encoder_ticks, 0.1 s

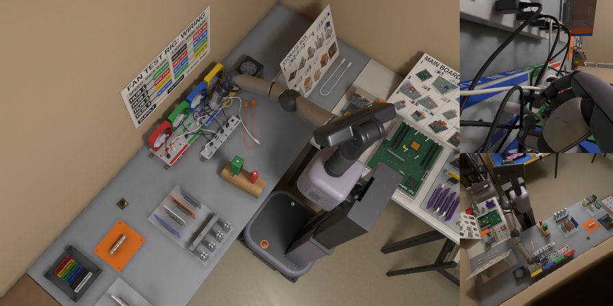R joints 70 17 96 26 -46 -62 -138, 653 -80 860, 52 22 -82, -39 92 0, 6, tips 15 26 90, 15 53 92, 5 36 62, -8 34 55. Torso joints 826. Base. Camera 123 568 2443, 18 -32 -93, -80 -60 5
2841,2247,3137,2339,1525,1345,477,6,15,26,90,15,53,92,5,36,62,-8,34,55,826,0,0,2048

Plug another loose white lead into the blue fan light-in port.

2841,2260,3136,2363,1524,1351,485,6,15,26,90,15,52,92,5,36,62,-8,34,55,826,0,0,2048
